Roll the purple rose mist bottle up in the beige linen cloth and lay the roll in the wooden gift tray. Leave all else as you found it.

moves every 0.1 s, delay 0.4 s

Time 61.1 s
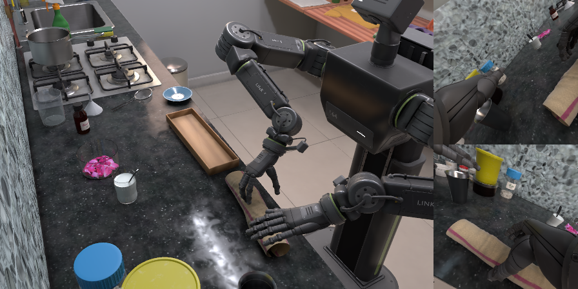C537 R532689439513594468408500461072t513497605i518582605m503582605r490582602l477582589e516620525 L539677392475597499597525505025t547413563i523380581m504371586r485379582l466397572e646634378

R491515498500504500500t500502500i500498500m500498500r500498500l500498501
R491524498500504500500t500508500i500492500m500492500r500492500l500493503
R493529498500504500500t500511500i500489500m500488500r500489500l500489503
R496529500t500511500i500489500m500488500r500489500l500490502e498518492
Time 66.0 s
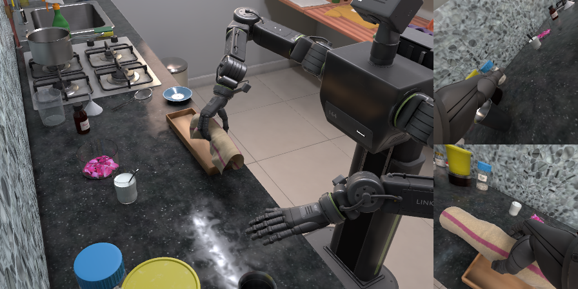C537 R500682503517594470413500450043t514511605i518567605m504566605r489564602l477564592e532634601 L539677393475597499597525505025t547413563i523380581m504371586r485379582l466397572e646634378

R489520525501499500500
R495514513
hold
hold
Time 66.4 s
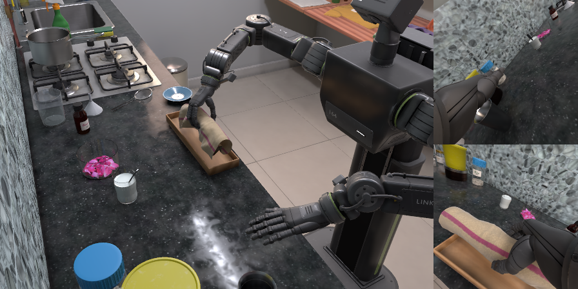C537 R491687521518594470416499446043t514511605i518567605m504566605r489564602l477564592e543643610 L539677393475597499597525505025t547413563i523380581m504371586r485379582l466397572e646634378

hold
hold
hold
hold
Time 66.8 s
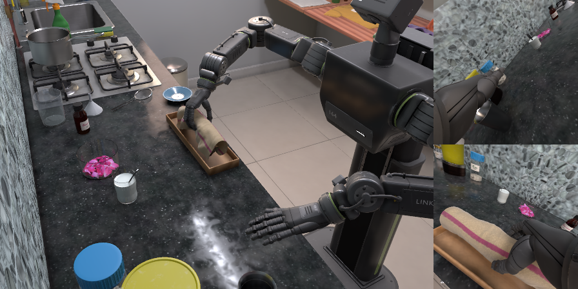C537 R490690524519594471416500446043t514511605i518567605m504566605r489564602l477564592e544644611 L539677393475597499597525505025t547413563i523380581m504371586r485379582l466397572e646634378

R501499499
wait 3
R501504500
R502511500
R501518500
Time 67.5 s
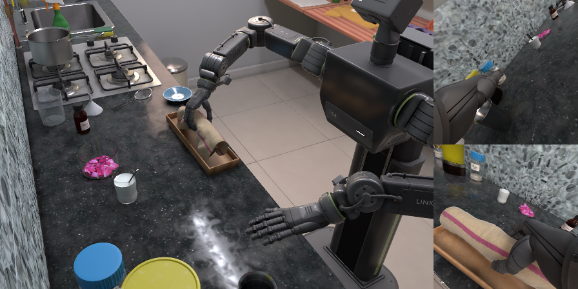C537 R490690523519594471416500446043t514511605i518567605m504566605r489564602l477564592e544644611 L539677393475597499597525505025t547413563i523380581m504371586r485379582l466397572e646634378

R501521499
R499519499
R498516498
R497513498
R497511498
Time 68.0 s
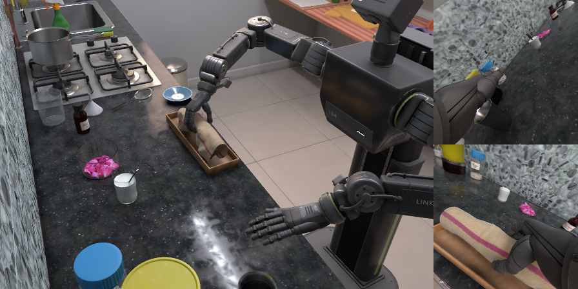C537 R490694523519594471416500446043t514511605i518567605m504566605r489564602l477564592e543644611 L539677393475597499597525505025t547413563i523380581m504371586r485379582l466397572e646634378

R500506499t500517497i500492499m500497499r501500500l500501501
R502502501t499504500i499500500m500503500r500506500l501505501
R504499501t499495500i500505500m500507500r500510500l500511500
Rt499494500i500506500m500507500r500509500l501508499
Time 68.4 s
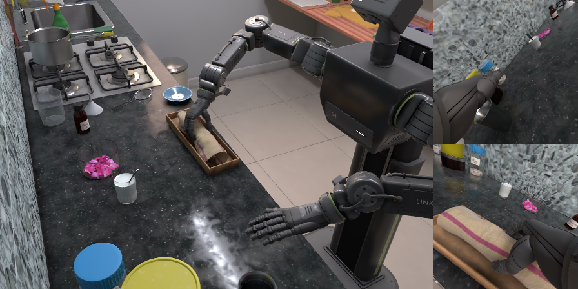C537 R489700522519594471416500446043t514511605i518567605m504566605r489564602l477564592e541643609 L539677393475597499597525505025t547413563i523380581m504371586r485379582l466397572e646634378

Rt499492500i500505500m500506500
Rt500496500m500505500l500503499
Rt500499500i500501500m500505500
Ri500499500
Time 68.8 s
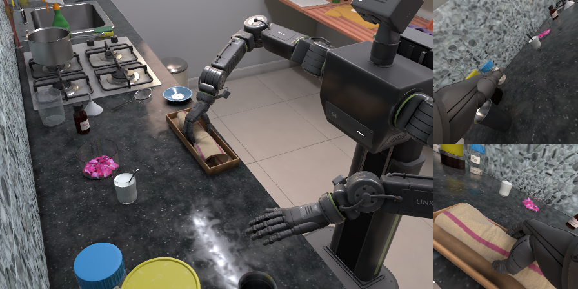C537 R489701522518594471416500446048t513510605i517570605m504570605r489571602l477572592e541643609 L539677393475597499597525505025t547413563i523380581m504371586r485379582l466397572e646634378

Ri500499500
hold
R502494501m499500500
R504486502m500498500
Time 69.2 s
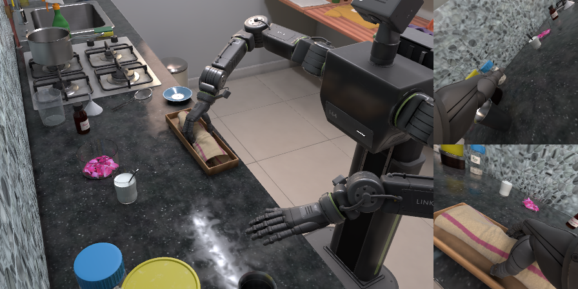C537 R489701522518594471416500446057t513504605i517574605m503574605r490574602l477576591e541643609 L539677393475597499597525505025t547413563i523380581m504371586r485379582l466397572e646634378

R505472503t500494500i500507500m500504500r500506500l500505498
R504458504t500488500i500512500m500510500r500512500l500509496
R501449507m500510500r500510500
R499445513r500506499
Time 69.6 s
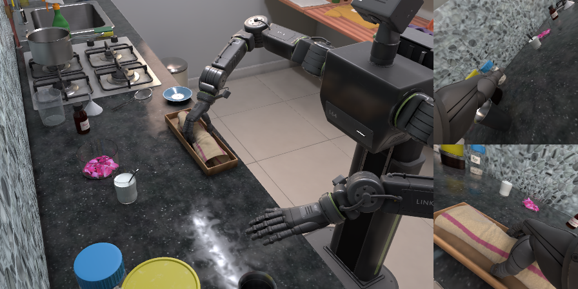C537 R489701523518594471416500446058t513505605i517573605m503576605r490574602l477576591e542644610 L539677393475597499597525505025t547413563i523380581m504371586r485379582l466397572e646634378

R498450516
R498459516r500501500
R499473512
R500485507
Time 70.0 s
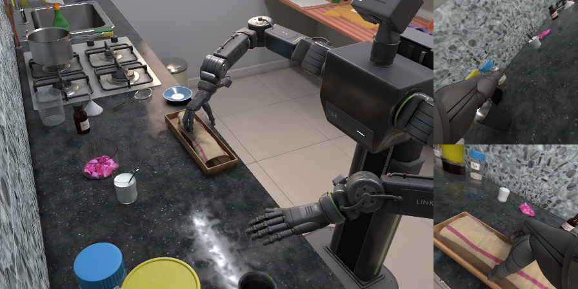C537 R490687524518594471416500446079t512494605i518585605m503585605r490585603l477584588e545644612 L539677393475597499597525505025t547413563i523380581m504371586r485379582l466397572e646634378

hold
hold
R501500500
hold
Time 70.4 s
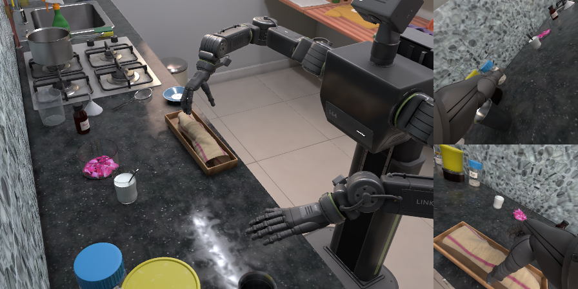C537 R489674529518594471416500446080t512493604i518586605m503586605r490586602l477585587e547644613 L539677393475597499597525505025t547413563i523380581m504371586r485379582l466397572e646634378

hold
hold
hold
R501500500
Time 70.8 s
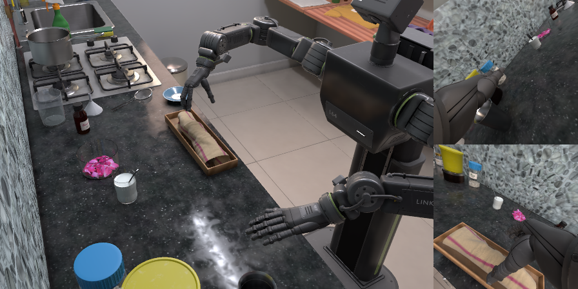C537 R489674529518594471416500446080t512493604i518586605m503586605r490586602l477585587e547644613 L539677393475597499597525505025t547413563i523380581m504371586r485379582l466397572e646634378

hold
hold
hold
hold
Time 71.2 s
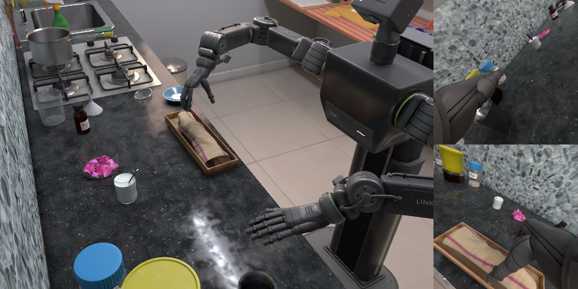C537 R489674529518594471416500446080t512493604i518586605m503586605r490586602l477585587e547644613 L539677393475597499597525505025t547413563i523380581m504371586r485379582l466397572e646634378

hold
hold
hold
hold
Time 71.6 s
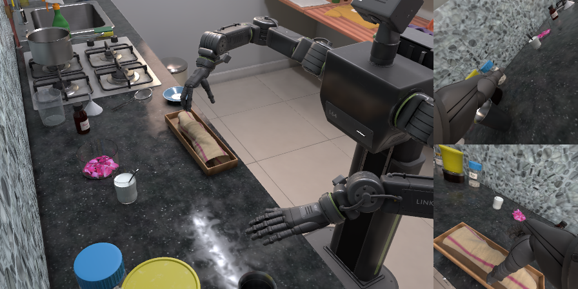C537 R489674529518594471416500446080t512493604i518586605m503586605r490586602l477585587e547644613 L539677393475597499597525505025t547413563i523380581m504371586r485379582l466397572e646634378

done
